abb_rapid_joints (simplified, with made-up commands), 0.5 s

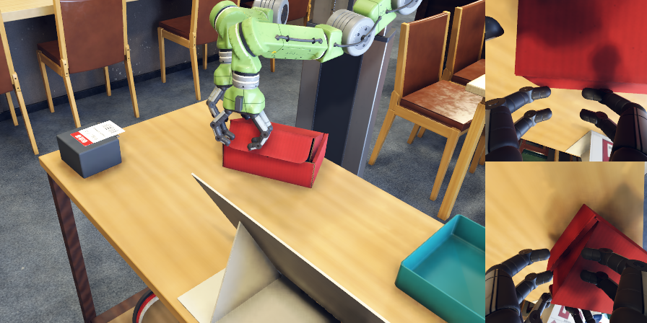R joints -5 -30 58 79 154 113 17, 463 -111 100, 21 22 -95, -68 73 2, 41, tips 19 -29 131, 18 28 131, -18 28 130, -18 -28 131. L joints -28 21 27 55 135 120 88, 568 -35 103, 12 3 -99, -20 98 1, 41, tips 18 29 130, 18 -29 131, -18 -28 130, -18 29 131. Torso joints 760. Base. Camera 1378 396 672, -74 -38 -56, -48 87 4
T_ROB_R: MoveAbsJ [-5.4,-29.9,57.6,78.8,154.4,113.3,17.3], v10, fine, tool0;
T_ROB_R: g_MoveTo 41.3;
T_ROB_R: Set_thumb [18.5,-28.8,130.6];
T_ROB_R: Set_index [18.4,28.5,130.6];
T_ROB_R: Set_middle [-18.4,28.3,130.5];
T_ROB_R: Set_ring [-18.4,-28.2,130.6];
T_ROB_L: MoveAbsJ [-27.7,21.1,26.8,54.5,134.5,119.6,87.8], v10, fine, tool0;
T_ROB_L: g_MoveTo 41.3;
T_ROB_L: Set_thumb [17.8,28.5,130.3];
T_ROB_L: Set_index [18.4,-28.7,130.6];
T_ROB_L: Set_middle [-18.4,-28.4,130.5];
T_ROB_L: Set_ring [-18.4,28.7,130.6];
Set_torso [759.9];
Set_base [0.0,0.0,0.0];

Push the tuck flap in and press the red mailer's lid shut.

T_ROB_R: MoveAbsJ [-5.4,-30.0,57.6,78.9,154.4,113.3,17.4], v10, fine, tool0;
T_ROB_R: g_MoveTo 41.2;
T_ROB_R: Set_thumb [18.5,-28.9,130.6];
T_ROB_R: Set_index [18.4,28.9,130.8];
T_ROB_R: Set_middle [-18.4,28.2,130.6];
T_ROB_R: Set_ring [-18.4,-28.5,130.7];
T_ROB_L: MoveAbsJ [-27.9,20.3,27.2,55.2,134.3,120.0,87.9], v10, fine, tool0;
T_ROB_L: g_MoveTo 41.7;
T_ROB_L: Set_thumb [18.5,28.5,131.3];
T_ROB_L: Set_index [18.4,-28.6,130.4];
T_ROB_L: Set_middle [-18.4,-28.7,130.5];
T_ROB_L: Set_ring [-18.4,28.6,130.7];
